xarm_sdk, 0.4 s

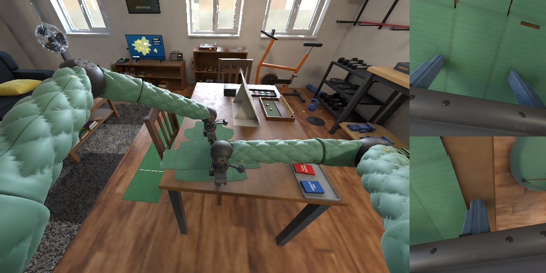R 535 -66 20, 0 0 -100, -100 0 0, 0. L 803 -57 16, 0 -17 -99, -100 0 0, 110. Base. Head 0 40. Camera 148 -2 638, 76 0 -65, 0 -100 0
right.set_servo_cartesian([535.1, -66.0, 20.2, 179.9, -0.1, -89.9])
right.set_gripper_position(0)
left.set_servo_cartesian([802.6, -56.8, 16.3, -180.0, -9.9, -89.8])
left.set_gripper_position(850)
base.move(0.0, 0.0, 0.0)
head.move(-0.1, 40.1)

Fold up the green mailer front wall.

right.set_servo_cartesian([535.6, -67.5, 20.3, 179.9, -0.2, -89.9])
left.set_servo_cartesian([802.7, -57.4, 11.3, -179.8, -9.9, -89.8])
base.move(0.0, -0.2, 0.0)
